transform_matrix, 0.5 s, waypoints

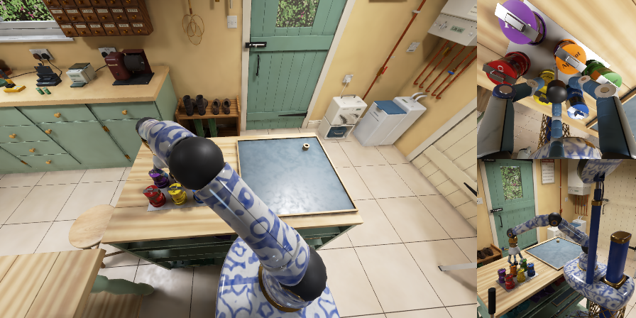R 455 394 146, 1 -1 -100, 7 -100 1, 46, tips 0 -31 147, 27 15 147, -27 16 147. Base. Head -4 50. Camera 17 145 743, 64 -5 -77, -8 -100 0
matrix: 0.998 0.070 0.007 0.455 0.070 -0.998 -0.006 0.394 0.007 0.007 -1.000 0.146; gripper: 0.046; thumb: 0.000 -0.031 0.147; index: 0.027 0.015 0.147; middle: -0.027 0.016 0.147
base: 0.000 0.000 0.000
head: -0.077 0.871

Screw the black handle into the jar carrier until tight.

matrix: 0.997 0.070 0.007 0.456 0.070 -0.997 -0.006 0.394 0.007 0.007 -1.000 0.184; gripper: 0.058; thumb: 0.000 -0.039 0.147; index: 0.034 0.019 0.147; middle: -0.034 0.020 0.147
